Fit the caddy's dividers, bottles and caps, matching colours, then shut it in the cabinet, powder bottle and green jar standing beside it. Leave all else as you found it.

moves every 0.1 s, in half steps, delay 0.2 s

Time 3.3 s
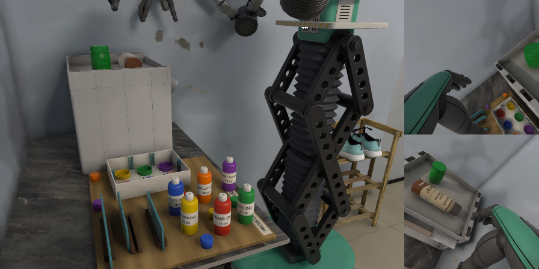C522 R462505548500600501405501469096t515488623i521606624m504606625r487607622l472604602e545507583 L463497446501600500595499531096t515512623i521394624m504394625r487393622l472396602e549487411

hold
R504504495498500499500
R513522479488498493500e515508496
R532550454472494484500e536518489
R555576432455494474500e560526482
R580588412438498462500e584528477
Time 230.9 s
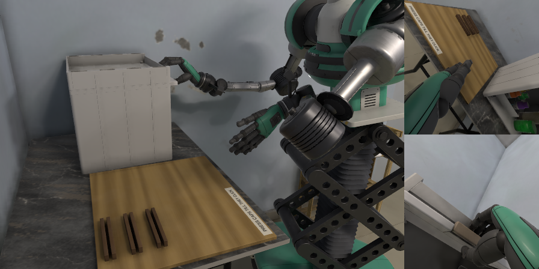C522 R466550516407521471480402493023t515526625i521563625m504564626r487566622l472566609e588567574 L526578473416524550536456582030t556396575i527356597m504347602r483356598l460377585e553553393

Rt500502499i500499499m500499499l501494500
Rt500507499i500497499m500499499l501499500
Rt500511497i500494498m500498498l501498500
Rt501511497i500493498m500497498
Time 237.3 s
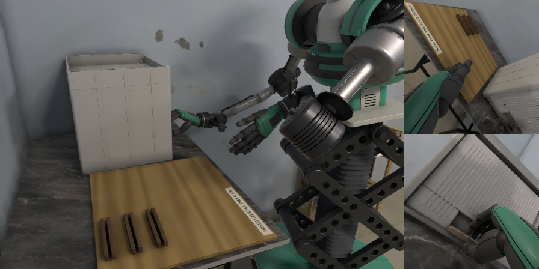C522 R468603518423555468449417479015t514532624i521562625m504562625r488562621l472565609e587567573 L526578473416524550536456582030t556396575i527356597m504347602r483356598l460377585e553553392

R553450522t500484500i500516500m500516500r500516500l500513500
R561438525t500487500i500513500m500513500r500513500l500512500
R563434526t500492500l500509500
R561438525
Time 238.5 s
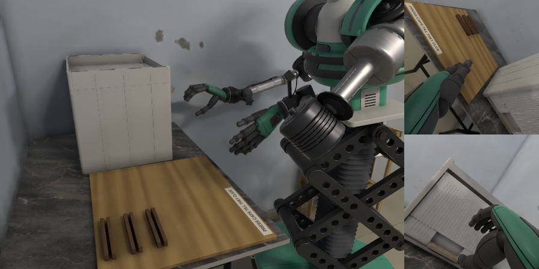C522 R493581528423555468449417479057t515511625i521583625m504583626r487583621l472586610e614554585 L526578473416524550536456582030t556396575i527356597m504347602r483356598l460377585e553553392

hold
hold
hold
hold
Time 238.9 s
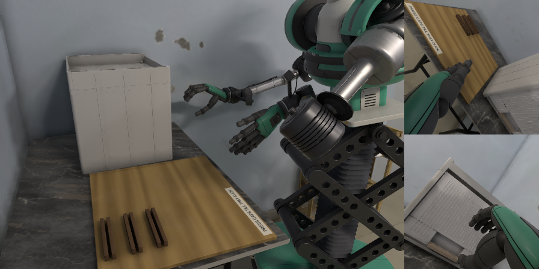C522 R493581528423555468449417479057t515511625i521583625m504583626r487583621l472586610e614554585 L526578473416524550536456582030t556396575i527356597m504347602r483356598l460377585e553553393

hold
hold
hold
hold
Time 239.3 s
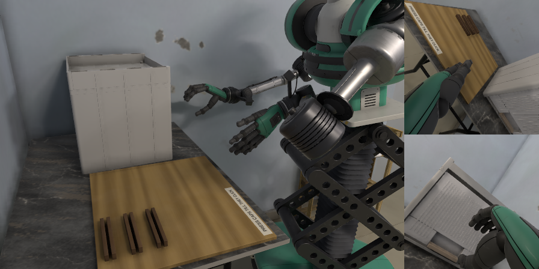C522 R493581528423555468449417479057t515511625i521583625m504583626r487583621l472586610e614554585 L526578473416524550536456582030t556396575i527356597m504347602r483356598l460377585e553553393

done
